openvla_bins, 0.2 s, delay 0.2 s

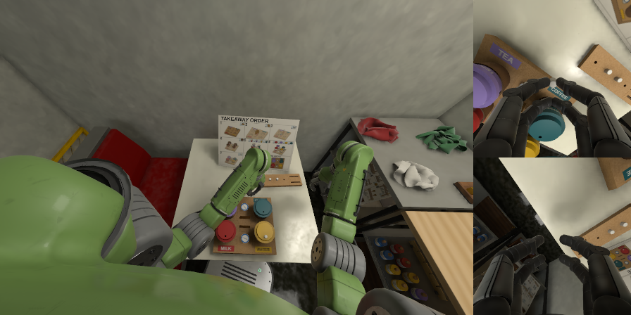R 375 138 708, 0 58 82, -84 -45 32, 23, tips 18 -20 147, 18 20 146, -18 19 147, -18 -20 147. L 74 152 749, 1 57 82, 82 -48 31, 7, tips 19 13 146, 18 -10 146, -18 -5 145, -18 6 145. Base. Camera 813, 0 -58 -82

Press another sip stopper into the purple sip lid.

128 128 128 128 128 128 48 128 128 128 128 128 128 128 128 128 128 128 128 101 142 100 129 120 116 0 128 128 128 128 128 128 128 128 128 128 128 128 128 128 128
